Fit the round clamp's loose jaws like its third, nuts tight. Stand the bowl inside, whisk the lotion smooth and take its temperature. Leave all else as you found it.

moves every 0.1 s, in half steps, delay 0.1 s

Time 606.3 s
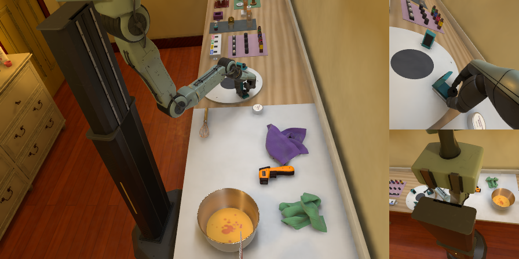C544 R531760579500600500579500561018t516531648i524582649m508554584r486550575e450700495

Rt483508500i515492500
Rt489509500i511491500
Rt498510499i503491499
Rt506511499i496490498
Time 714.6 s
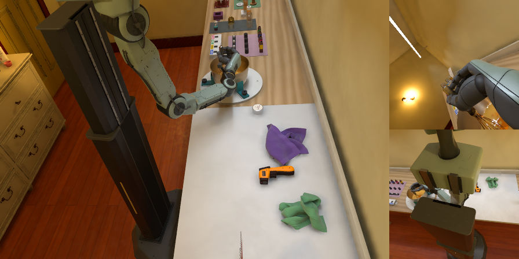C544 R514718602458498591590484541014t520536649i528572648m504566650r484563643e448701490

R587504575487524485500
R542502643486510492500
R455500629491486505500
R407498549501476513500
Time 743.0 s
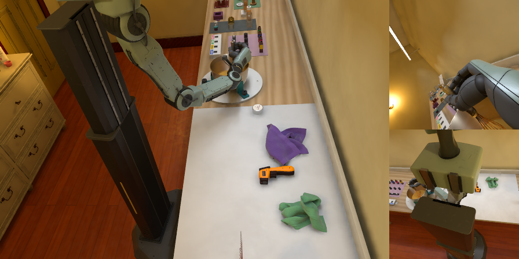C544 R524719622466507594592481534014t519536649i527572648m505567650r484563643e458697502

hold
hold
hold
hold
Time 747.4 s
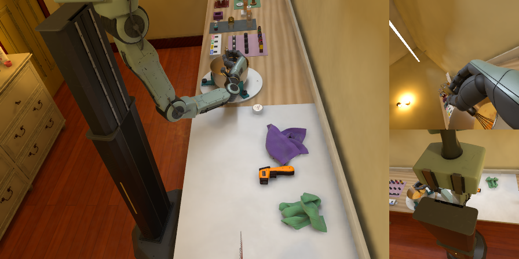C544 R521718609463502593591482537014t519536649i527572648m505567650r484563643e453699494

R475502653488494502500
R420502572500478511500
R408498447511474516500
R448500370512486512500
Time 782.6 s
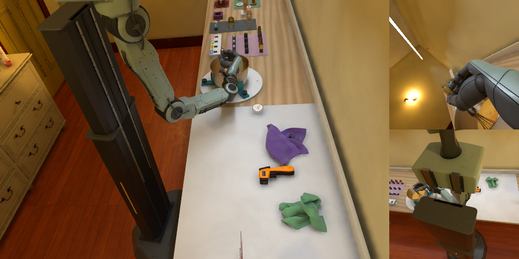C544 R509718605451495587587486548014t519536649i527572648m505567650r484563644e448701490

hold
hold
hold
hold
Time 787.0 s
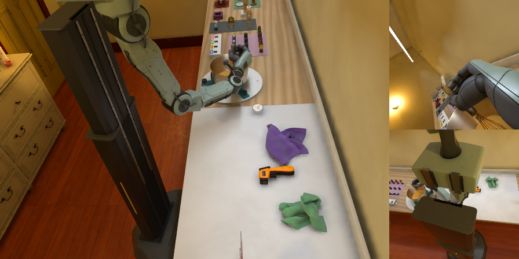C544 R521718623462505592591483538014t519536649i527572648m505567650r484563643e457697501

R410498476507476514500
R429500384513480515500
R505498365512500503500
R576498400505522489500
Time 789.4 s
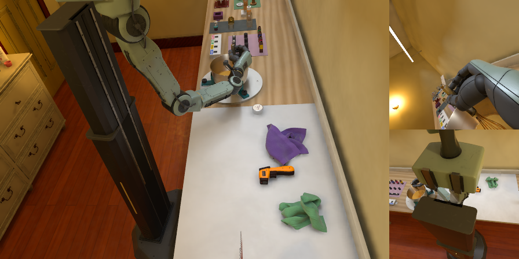C544 R519718626460505591590484540014t519536649i527572648m505567650r484563643e457697501

R408498480507476514500m501485493r500498498
R429498384514480513500
R508498362513502501500
R577498403505522489500i500492498m502484492
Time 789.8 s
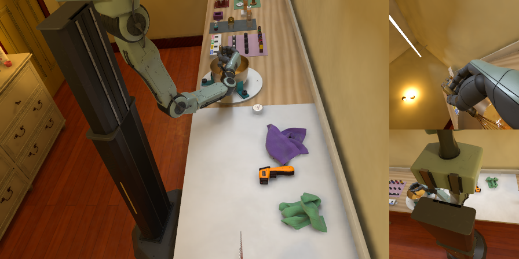C544 R510718607454497589588486545014t519536649i527572648m504567650r484562642e449701491

R588500519493524486500
R568502624483520488500
R497498636487500499500
R417498590497476512500
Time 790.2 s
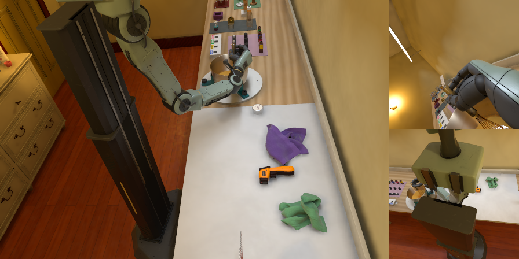C544 R522718623463506593591483537014t519536648i527573648m503566650r484562642e457697501

R404500491506472516500
R441498389515484511500
R491500356514498504500
R564498414503518493500
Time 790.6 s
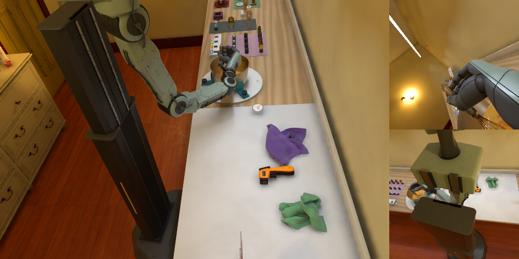C544 R509718607453496588587486547014t519536648i527573648m503566650r484562642e449701491

R603498499494528484500t498527490r500499500
R568500595488518488500
R510502653485504495500
R443498600495486507500
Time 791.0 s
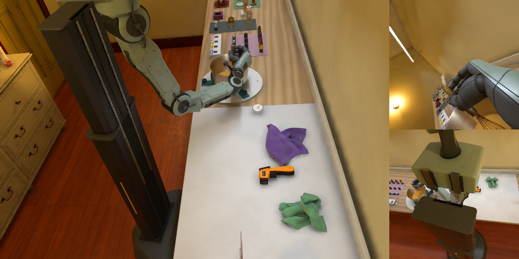C544 R522719622464506593591482537014t519536648i527573648m503567650r484562643e458697501

R392498499507470518500
R424500404513478515500
R496496348514498504500
R557498394505516493500
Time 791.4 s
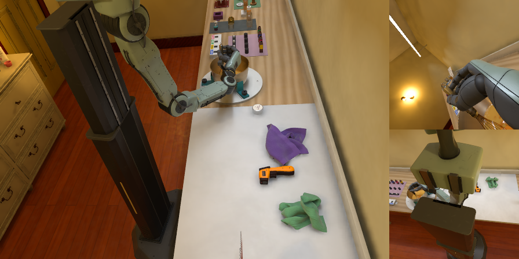C544 R509718607453497588588486546014t519536648i527573648m503567650r484563643e449701491

R599500513492528483500
R575500609487520485500
R492500654487498499500
R430502596496482509500
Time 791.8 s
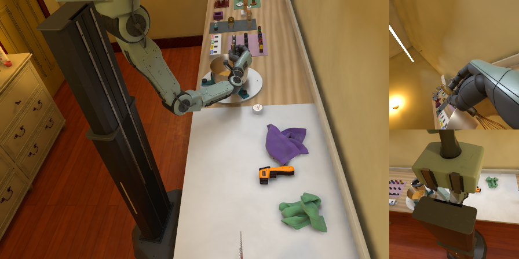C544 R521719623462506592591483538014t519536648i527573648m503567650r484563643e457697501

R413498469509476515500
R427498398513480515500
R462496427509488508500
R491498481
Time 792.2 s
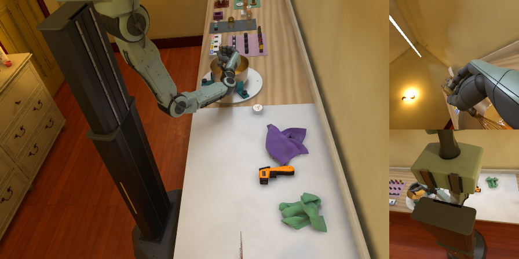C544 R506717612450496587586488549014t519536648i527573648m503567650r484563643e450700494

hold
Ri500491497m504483491r500499500
hold
Rm502484492
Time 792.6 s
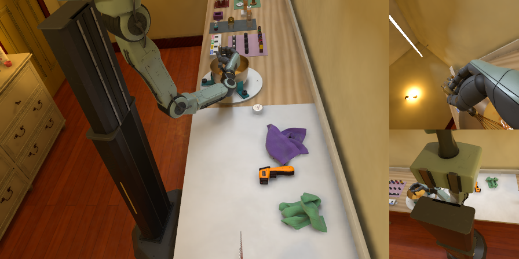C544 R506718614449496586586488550014t520536649i527571648m508567650r484563643e450700494

R496496494i500493497m499487493
hold
Ri500493498m500486493
R499500502
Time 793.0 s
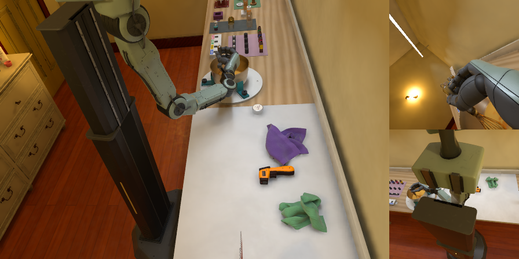C544 R506718613449496586586488550014t519536648i527572648m507568650r484564644e450700494

hold
Rm500485492
hold
R504500495500502500500
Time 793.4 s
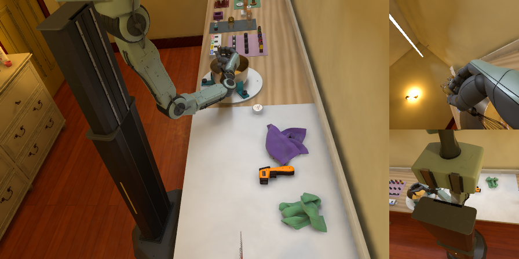C544 R505718613449496586586488550014t519536648i527572648m505567650r484564644e450700494

R540500454501512494500m502484491
R578500416501524487500
R583498486495526487500
R570498596486522487500t498527491m499486493
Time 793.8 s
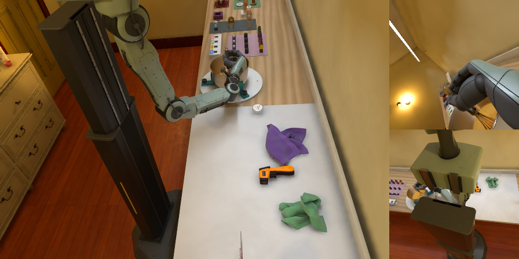C544 R519718605461500592591482538014t519536648i527571648m508568650r484564644e450700491

R516498638487506494500
R434502611494482508500
R402502525504472517500m500485492
R429498412511480514500
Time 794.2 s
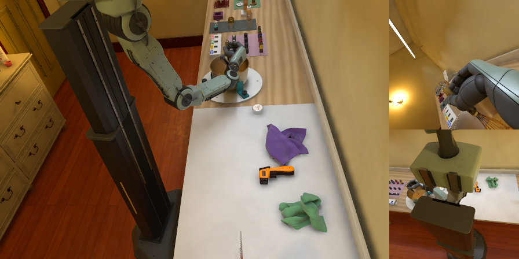C544 R509718623452501588587487547014t519536649i527572648m505567650r484564644e455698501

R473496351515492506500
R546496394507512494500m502484491
R602500477496530485500
R579502578489522486500
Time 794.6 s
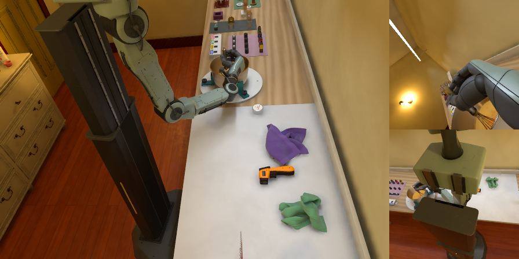C544 R519717604461500592591482538014t519536649i527571648m507567650r484564644e450700491

R526502651485508494500m500485493
R461498618492490503500
R398496523504470515500
R409500428511474516500
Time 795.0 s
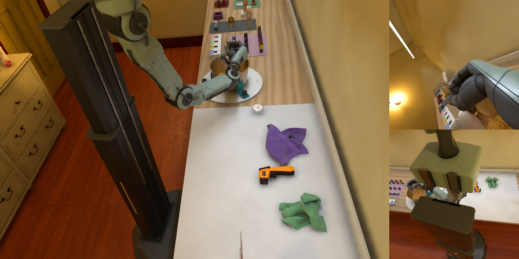C544 R512718625454502589588486546014t519536649i527571648m507568651r484564644e455698501

R479498364512494507500
R538500373510510498500
R586500474497524486500t500527490m499485492
R591498581487528484500
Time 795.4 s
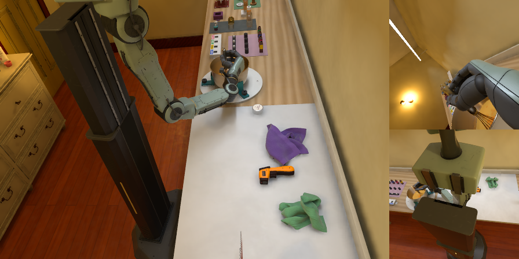C544 R520717607462501593591481537014t519536649i527571648m506568650r484564644e450700491

R522498645487506494500
R446502629492484508500
R411498514504476515500t500527491m501484492
R416498402513476515500
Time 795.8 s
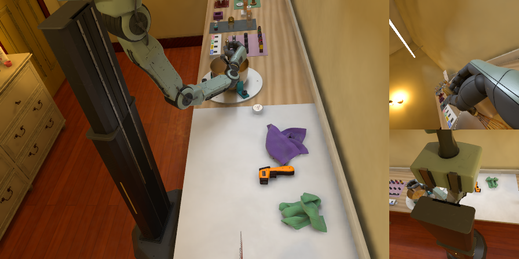C544 R509718621453500588587487547014t519536649i527572648m506568650r484564644e455698500

R487498359512496503500
R566496385506520492500
R589500497495526487500
R577502610486522487500
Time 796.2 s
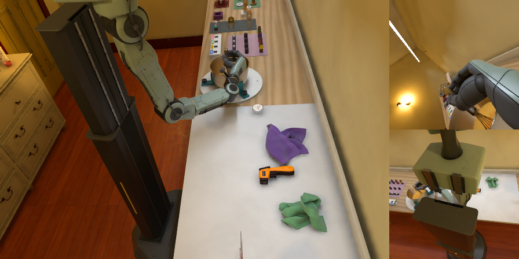C544 R519718605462500592591482538014t519536649i527572648m506567650r484564644e450700491

R513500641486504496500
R428500606496480509500
R403498512504472515500
R432496405512480512500
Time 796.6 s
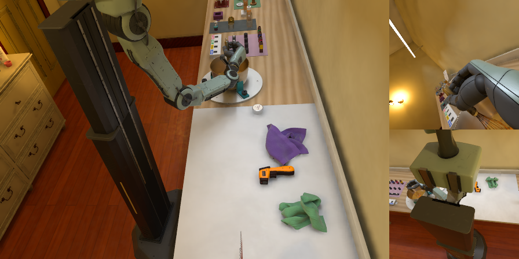C544 R511718625454502589588487546014t519536649i527572648m506567650r484564644e455698501

R477500357515492506500
R552500401507514494500
R602498481496530485500
R576498581488522488500
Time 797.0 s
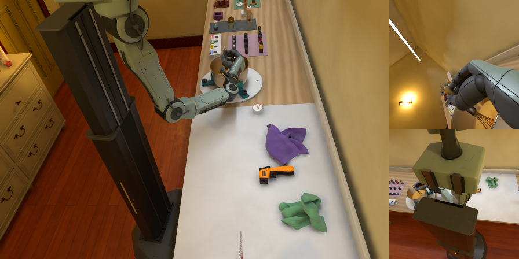C544 R521718607463501593591482536014t519536649i527572648m506567650r484564644e450700491

R524502650484508493500
R457498614492488503500
R395498522505470518500
R415500426513476516500
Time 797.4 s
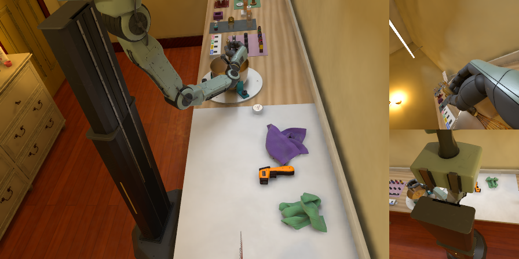C544 R511718625454502589588487546014t519536649i527572648m506567650r484564644e455698500

R482496361513494506500
R541498376509512495500
R589500480496526485500
R590500585487526485500
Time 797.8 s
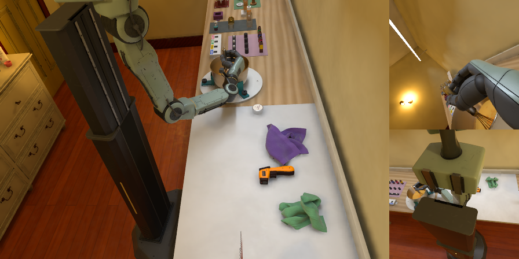C544 R521717607463502593591481537014t519536649i527572648m506567650r484564644e450700491

R518500650486504496500
R444502624492484508500
R407498508505474513500
R417498400513476515500
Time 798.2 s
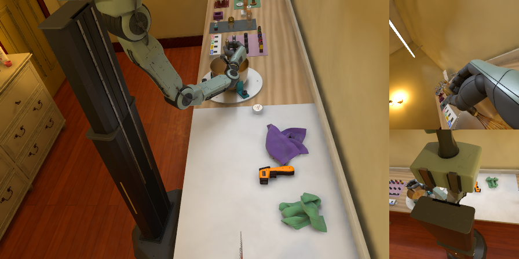C544 R511718624454502589588487546014t519536649i527572648m506567650r484564644e455698500

R494496358514500504500
R570496389506520492500
R590500504493524486500
R577502614484522487500
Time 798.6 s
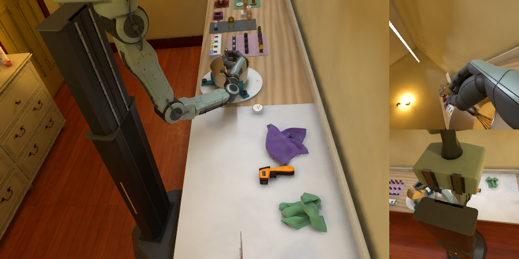C544 R519718605462501592591482538014t519536649i527572648m506567650r484563644e451700492

R507500638488502497500
R423498606496478509500
R403498508505474513500
R434498401514482513500
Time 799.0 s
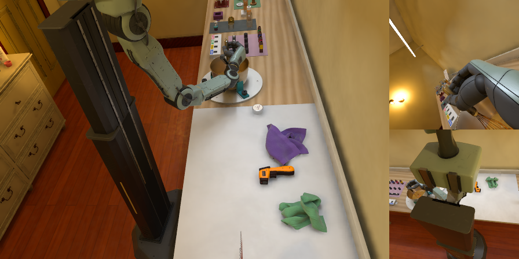C544 R510718625454502589588486546014t519536649i527572648m506567650r484564644e455698500

R483500359514494508500
R558498403505516493500
R601498483495530482500
R572500586489520486500
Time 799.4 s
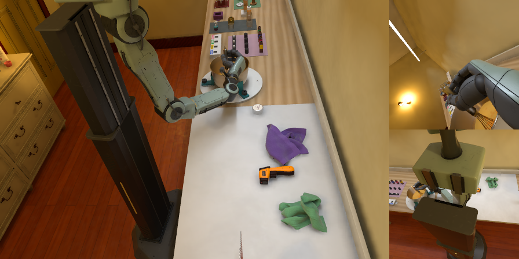C544 R519718605462500592591482537014t519536649i527572648m506567650r484563643e450700491

R521500653485506495500
R452498610493488506500
R394498517506470516500
R419500421513476515500
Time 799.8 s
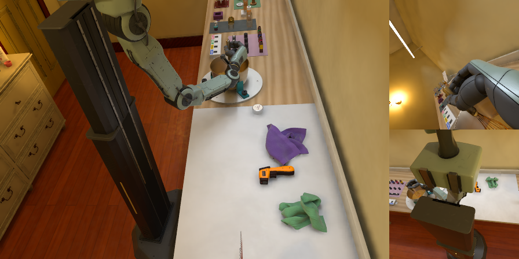C544 R511718624454502589588487546014t519536649i527572648m506567650r484564644e455698500

R484496356515494506500
R543498381506512496500
R594500489494528484500
R587500590487526485500
